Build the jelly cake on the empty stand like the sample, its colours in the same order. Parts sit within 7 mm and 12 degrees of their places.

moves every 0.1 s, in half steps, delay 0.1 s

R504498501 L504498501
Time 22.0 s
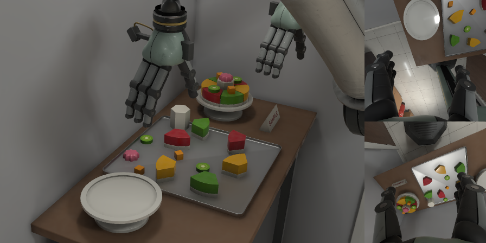C528 R565607533500600500432500427126t500425645i523574647m500574647r477574647e631522568 L495604465500600501567500574126t500576645i523426647m500426647r477426647e531520397

R504500501
L502494500
Re495496503 L502488498e497490504
Re493492505 L504484499e497484504
R502500498e491490506 L504482501e497482504
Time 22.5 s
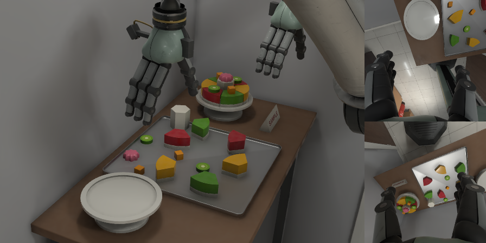C528 R565607533501600500432500427126t500425645i523574647m500574647r477574647e631522568 L495602465500600501567500574126t500576645i523426647m500426647r477426647e531520397

Re491490506 L504478501e497480504
Re490488508 L502472500e497474504
Re488486510 L502470498e497470504
R504500501e488484510 L504466499e497466504
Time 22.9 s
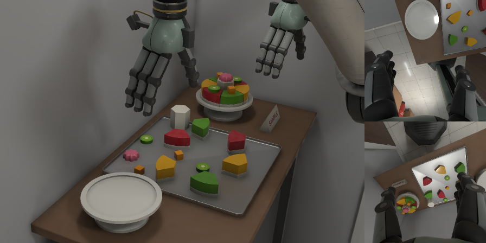C528 R565608533501600500432500427126t500425645i523574647m500574647r477574647e629518570 L495597465500600501567499574126t500576645i523426647m500426647r477426647e531513397

Re488482510 L504464501e497466504
Re486482510 L504460501e497462504
Re484480509 L504458501e499460504
Re484482509 L504458501e499460504
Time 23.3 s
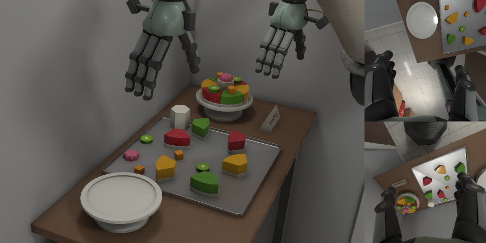C528 R565608533501600500432500427126t500425645i523574647m500574647r477574647e626514572 L495588465500600501567499574126t500576645i523426647m500426647r477426647e531505397

Re484482509 L502456500e499458506
Re484482509 L502456500e499458504
Re484482509 L504454499e499458504
Re484482507 L504454499e501458504
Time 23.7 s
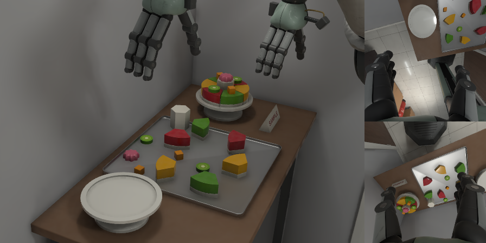C528 R565608533501600500432500427126t500425645i523574647m500574647r477574647e622510574 L495579465500600501567499574126t500576645i523426647m500426647r477426647e531496397

R504500499e484482507 L504452501e501458506
Re484482507 L504456501e499458506
Re482482507 L504458501e497458506
Re483482505 L502458500e497458504
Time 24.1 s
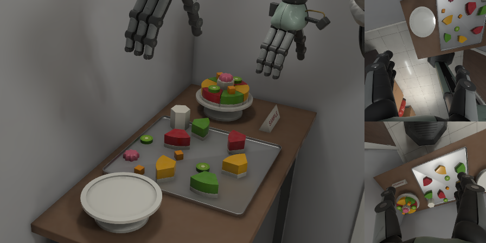C528 R565608533501600500432500427126t500425645i523574647m500574647r477574647e620506574 L495571465500600501567499574126t500576645i523426647m500426647r477426647e531489397

Re485484505 L502460498e497460504
Re485484505 L504460499e497460504
Re485484505 L504462501e495462503
R504498501e485484503 L504466501e493464505
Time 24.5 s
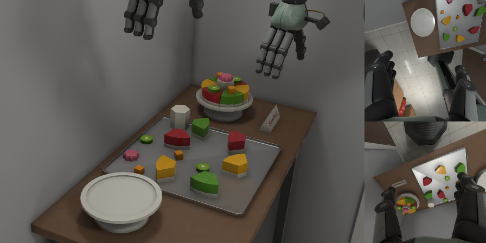C528 R565608533501600500432500427126t500425645i523574647m500574647r477574647e615501576 L495561465500600501567499574126t500576645i523426647m500426647r477426647e531478397

Re485486503 L504472501e493468505
R502496500e489488502 L504474501e495472503
Re491492502 L504478499e497478504
L504482499e499484504
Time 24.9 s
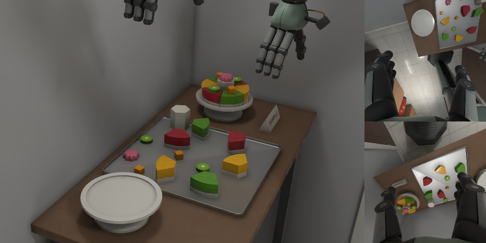C528 R565608533501600500432500427126t500425645i523574647m500574647r477574647e613499576 L495556465500600501567499574126t500576645i523426647m500426647r477426647e530473397

L504484501e499488506
L504488501e499492506
hold
hold
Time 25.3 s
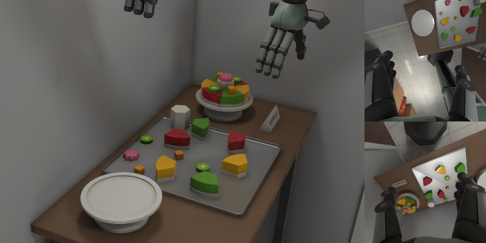C528 R565608533501600500432500427126t500425645i523574647m500574647r477574647e612498576 L495554465500600501567499574126t500576645i523426647m500426647r477426647e531471397

hold
B500501502
B500503509
B500506520
B500509532
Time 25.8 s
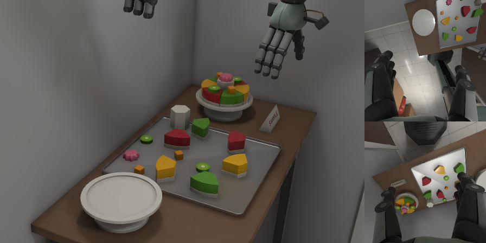C528 R564608531500600499433500425126t500425645i523574647m500574647r477574647e611498576 L495554462500600501566500575126t500576645i523426647m500426647r477426647e531471395

B501512543
B501515551
R501498496 B500517560
B500519567
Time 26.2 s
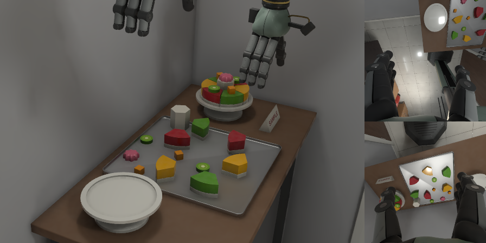C528 R548608513501600499446500416126t500425645i523574647m500574647r477574647e587498565 L491554434500600501553500585126t500576645i523426647m500426647r477426647e539471373

B500520572
B500522575
B500523578
B500522578
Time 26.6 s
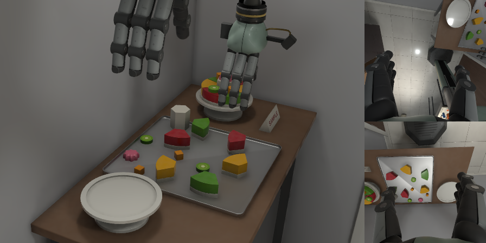C528 R532608485501600500467500406126t500425645i523574647m500574647r477574647e558498544 L495554395499600501533499595126t500576645i523426647m500426647r477426647e554471347

B500522578
B500521573
B500520569
B500517561
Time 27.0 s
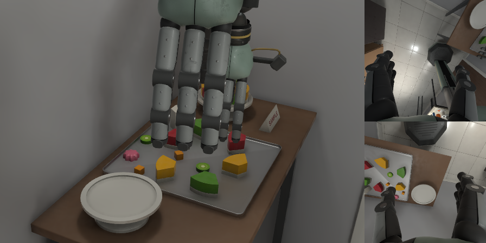C528 R524608457501600500486500401126t500425645i523574647m500574647r477574647e540498524 L505554362499600501513499599126t500576645i523426647m500426647r477426647e570471329

B500515553
B500513545
B500509533
B500506523
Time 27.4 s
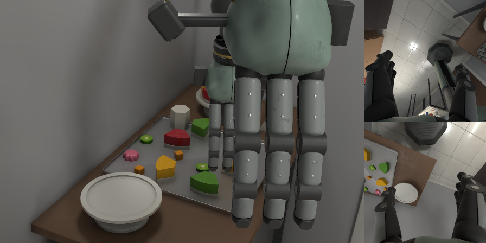C528 R521607434501600500503500400126t500425645i523574647m500574647r477574647e524498499 L518554336499600501497499600126t500576645i523426647m500426647r477426647e591470313

B500503512
hold
hold
hold
